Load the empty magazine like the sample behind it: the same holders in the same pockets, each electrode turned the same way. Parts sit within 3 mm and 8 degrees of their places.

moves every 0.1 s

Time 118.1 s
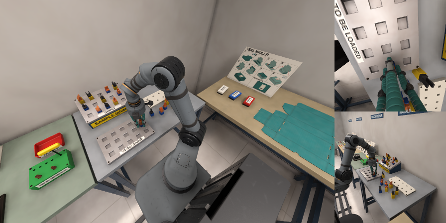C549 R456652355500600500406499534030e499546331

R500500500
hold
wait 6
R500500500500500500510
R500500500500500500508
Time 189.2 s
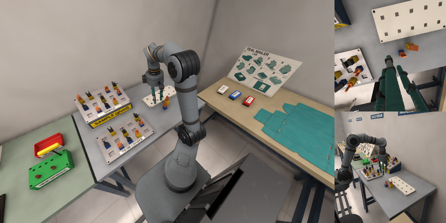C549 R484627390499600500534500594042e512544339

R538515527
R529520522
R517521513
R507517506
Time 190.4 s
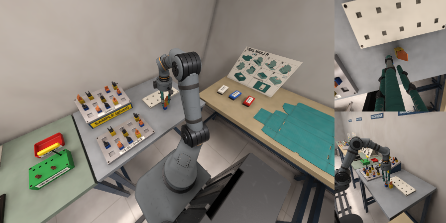C549 R495645398500600500534500594042e516548347

R499526500
R500521499e500508507
R500514499e502507504
R501509500
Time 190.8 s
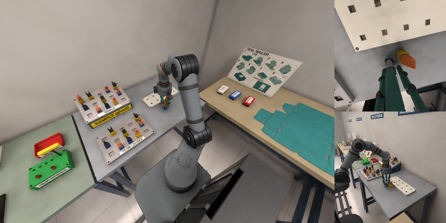C549 R495653398500600500534500594042e515551350

hold
hold
R500500500
R500500500500500500482
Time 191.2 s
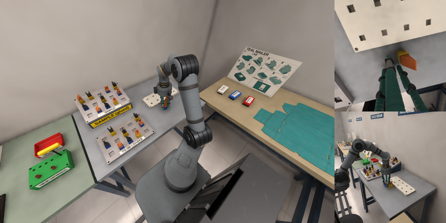C549 R495654398500600501534499594042e515551350

hold
hold
hold
hold
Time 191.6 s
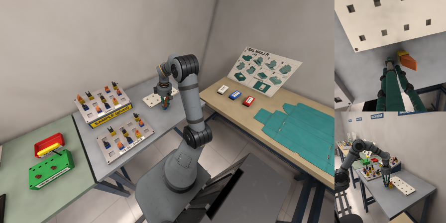C549 R495654398500600500534499594031e515551350

hold
hold
R500500500500500500490
R500495499
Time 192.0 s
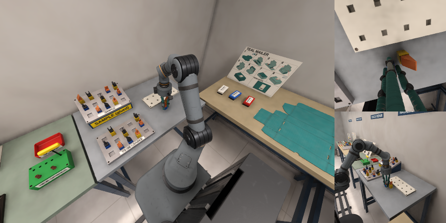C549 R495654398500600500534500594031e515551350

R500487499
R499476499
R497465498
R493456496
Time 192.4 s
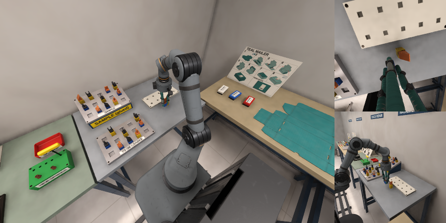C549 R494642397500600501534499594030e516548347

R489450492
R482451487
R473455481
R465465476
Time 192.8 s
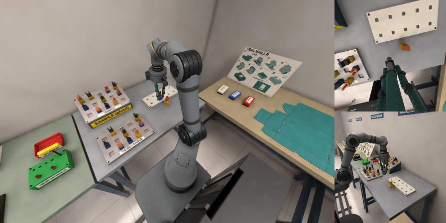C549 R485621391500600501534499594030e514544339

R458476473
R455487471499500500500
R453495470
R453499470
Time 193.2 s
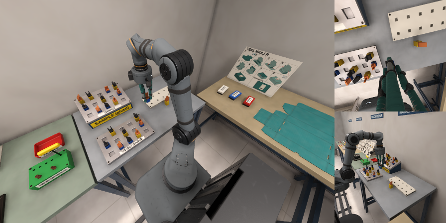C549 R465616379500600501535499594030e505542335

R453501470
R454506470
R456514470
R460523472e478507499
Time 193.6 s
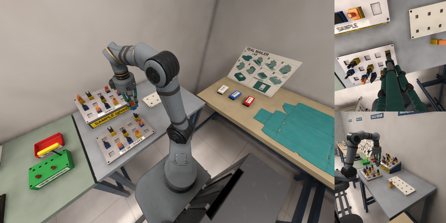C549 R445621366501600501534499594030e494542332

R466533477499500501500e480509501
R476539483
R485540490
R493533495
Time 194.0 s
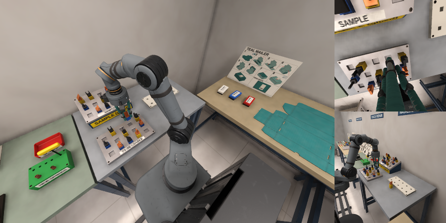C549 R436637359501600500535500594030e486546333

R498523498
R500514500
R501506501
hold
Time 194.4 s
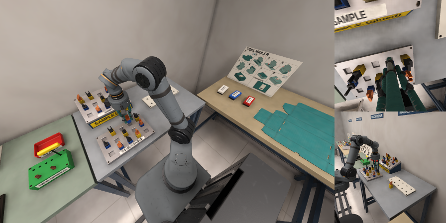C549 R435642359500600500535500594030e484547334

hold
hold
R500506499
R500512498
R501513499
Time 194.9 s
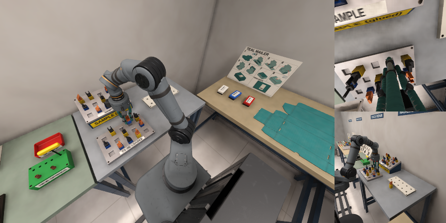C549 R435645359500600500535500594030e483548334

R500510500501500501500
R500507500
R501505500
R500505500
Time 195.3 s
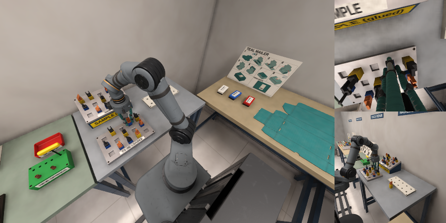C549 R436649359500600501535499594030e483549334

R500505500
R500505500
R500505500
hold
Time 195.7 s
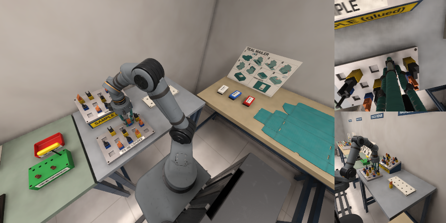C549 R436651359499600501535500594030e482549335

hold
R500501500500499500510
R500501500500499500508
R500501500500500500500
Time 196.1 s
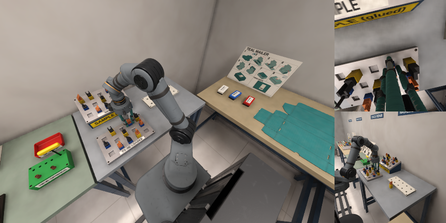C549 R436651359500600501534499594038e482549335

hold
R500498500
R500491500
R500481500
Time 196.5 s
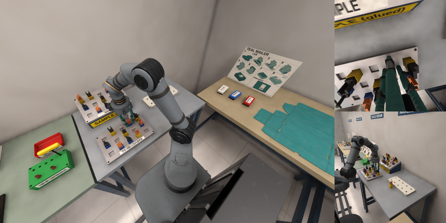C549 R436650359500600501534499594039e483549334

R501469500
R502462501
R504463503
R506468506
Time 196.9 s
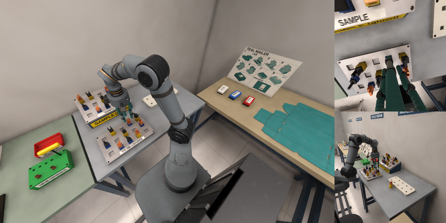C549 R436635359499600501534499594039e487545332

R510479510
R516491514
R525498521
R533500528
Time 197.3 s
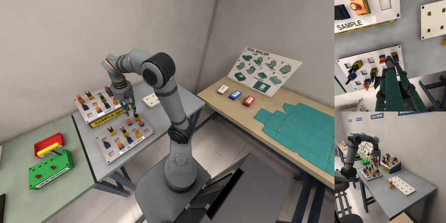C549 R444629365499600501534500594039e492544333

R540500534500501499500
R544500536500501499503
R545500537
R545500537500501500500
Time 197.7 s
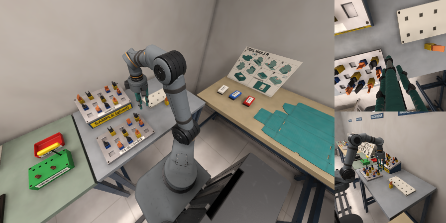C549 R462629380500600500535500594042e501544338

R545500537
R545500537501501499500e520507517
R545501537
R544502537
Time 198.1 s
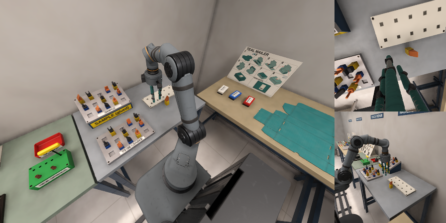C549 R482629396500600500536500593041e510547345

R540504534
R533506529
R523508520
R514508512501501499500
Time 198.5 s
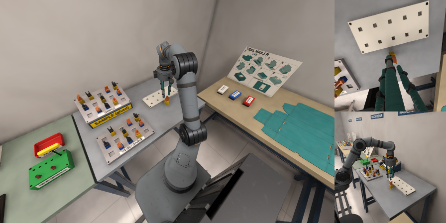C549 R497632409499600500536501593042e515551353

R506505506
hold
hold
hold
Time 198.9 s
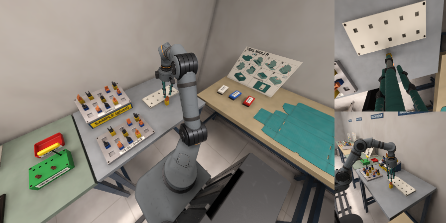C549 R499633410500600500537500593042e515551354

hold
R500508500
R500516501
R499525501500500501500
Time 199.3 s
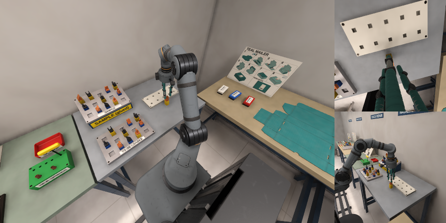C549 R499637410500600500537500593042e515552355

R499531500
R500530499
R500523500
R500516500500500500500
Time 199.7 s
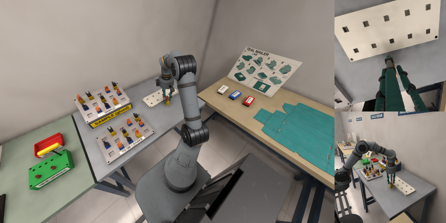C549 R498649410500600500537500593042e515555357

R500510500500500500483
R500505500
hold
hold
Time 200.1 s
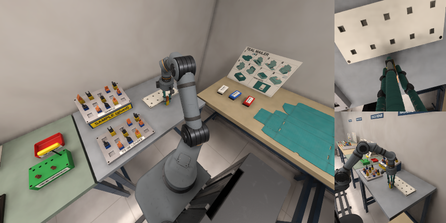C549 R498652410500600500537500593032e515556358

hold
hold
hold
R500499500500500500490
